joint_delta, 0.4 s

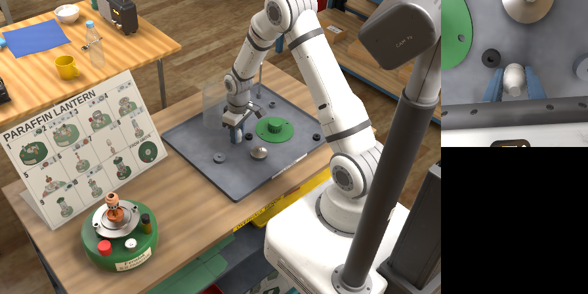R joints 5 42 113 0 25 -23, 540 -40 19, -1 0 -100, -31 95 0, 32. Torso joints 559. Base. Camera -321 721 1074, 56 -45 -69, -63 -78 0

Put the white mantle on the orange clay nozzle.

R488443510500547512497 B500500500
